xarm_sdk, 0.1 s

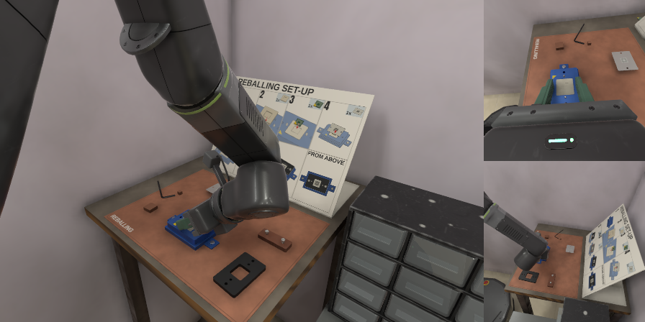R 450 336 38, -23 76 -61, 96 29 0, 43. Base. Camera 276 -117 402, 50 75 -44, 83 -55 0
arm.set_servo_cartesian([449.8, 335.7, 38.1, -179.8, -52.5, 106.8])
arm.set_gripper_position(335)
base.move(0.0, 0.0, 0.0)

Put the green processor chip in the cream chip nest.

arm.set_servo_cartesian([455.8, 347.4, 51.7, -181.8, -53.2, 105.5])
base.move(-0.2, 0.2, 0.0)
